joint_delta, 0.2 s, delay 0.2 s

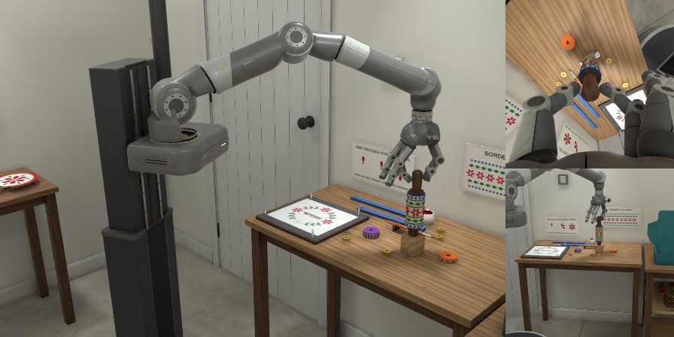R joints -39 63 -28 56 5 78 144, 713 315 264, 0 0 -100, -89 -46 0, 33, tips 0 -29 175, 30 98 175, 0 27 178, -30 98 175. Torso joints 920. Base. Camera 860 -1341 853, -36 87 -33, 93 38 -3

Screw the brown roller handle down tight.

R500500500500500500499503t500499500i500526483m500501500r500525484 B500500500
